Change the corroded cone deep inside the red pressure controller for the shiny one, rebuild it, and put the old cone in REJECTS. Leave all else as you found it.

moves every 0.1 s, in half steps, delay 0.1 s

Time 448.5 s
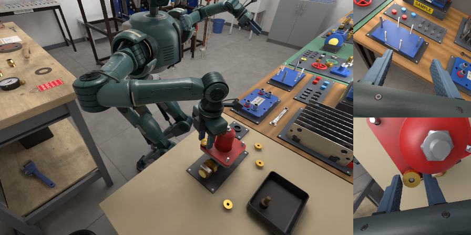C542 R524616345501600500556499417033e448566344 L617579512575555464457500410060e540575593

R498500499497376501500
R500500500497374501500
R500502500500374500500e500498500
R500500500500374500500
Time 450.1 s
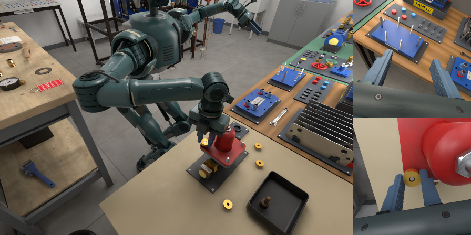C542 R523616345500600500573500432026e448566344 L617579512575555464457500410060e540575593

R502502501502624501500e502492501
R502502501502626501500
R503502499502626501500
R503502499503624499500
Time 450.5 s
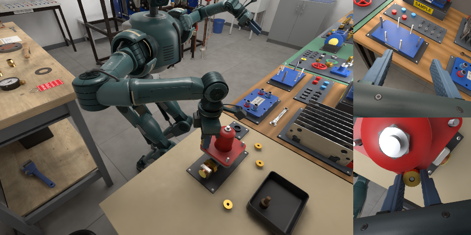C542 R523616345500600499492499400025e448565344 L617579512575555464457500410060e540575593

R503502499503624499500
R503502499503624499500e502496501
R503502499503626499500
R503502499503626499500
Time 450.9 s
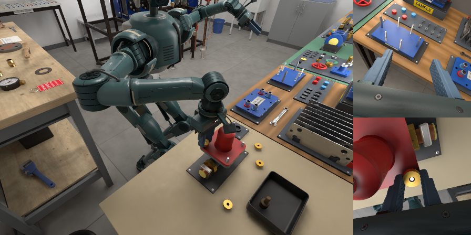C542 R523616345500600500417500444025e448565344 L617579513575555464457500410060e540575593

R501502498503628499500
R501502498503624499500e497494501
R501500498503624499500
R501500498500626500500
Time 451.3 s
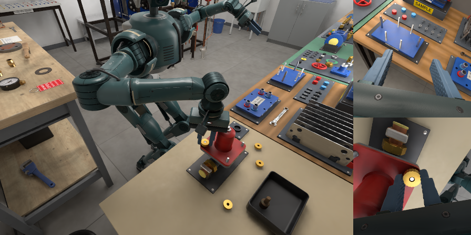C542 R523616345500600500405500530025e448565344 L617579513575555464457500410060e540575593

R501502498500626500500
R501502498502624501500
R501500498502598501500
R501500498500552500500
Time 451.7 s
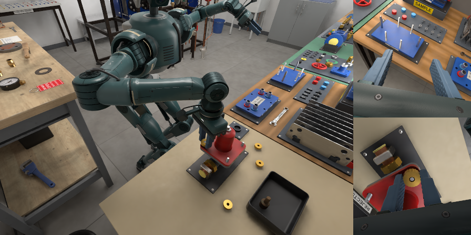C542 R524616345500600500463500593025e448565344 L617579513575555464457500410060e540575593

hold
hold
R500500500500500500500
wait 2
R500500500500500500510
R500500500500500500508
hold
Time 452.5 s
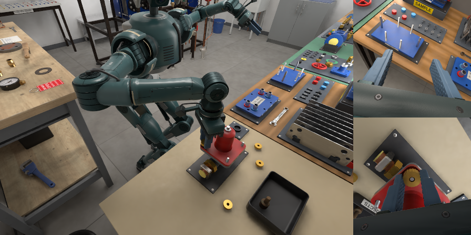C542 R524616345500600500475500597025e448565344 L617579512575555464457500410060e540575593

hold
hold
hold
R500500500500472500500e497492501
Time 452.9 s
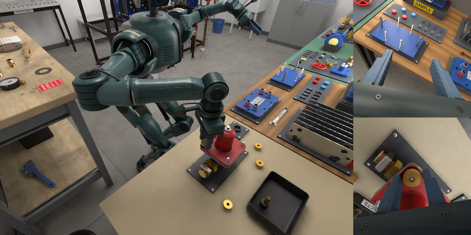C542 R524616345500600500475500597033e448565344 L617579512575555464457500410060e540575593

R500500500500424500500
R500500500498390499500
R500502500498376499500
R500500500498376499500
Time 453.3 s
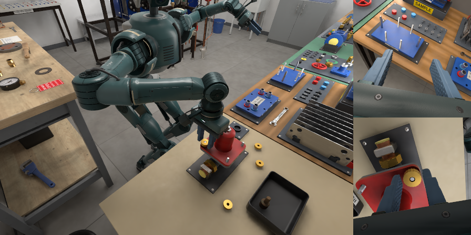C542 R524617345501600500428501569033e448564344 L617579512575555464457500410060e540575593

R500500500498374499500e500500500
R500500500498376499500
R500500500498374499500
R500500500498374499500
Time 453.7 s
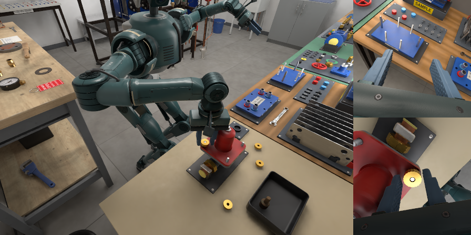C542 R524616345501600500401501486033e448565344 L617579512575555464457500410060e540575593

R501500498498376499500e502494501
R500500500498376499500
R500500500498374499500
R498500499498374499500
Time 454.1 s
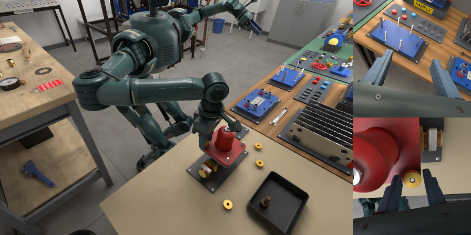C542 R524616345501600500450500414033e448565344 L617579512575555464457500410060e540575593

R500500500498374499500
R500500500498376499500
R500500500498374499500e500500500
R500500500498374499500
